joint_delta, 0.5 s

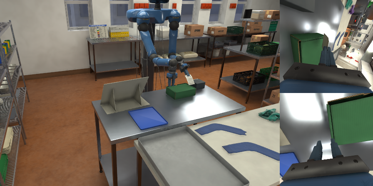R joints 1 33 70 0 -104 4, 626 -228 143, -1 0 -100, 10 99 0, 30. L joints -27 -2 108 -21 -54 -65, 565 44 175, 82 -9 -56, 56 -6 83, 0. Torso joints 828. Base. Camera 2049 -1478 927, -77 48 -42, 53 85 2

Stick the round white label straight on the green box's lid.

R500500499500500500500 L356611341333503697499 B500500500
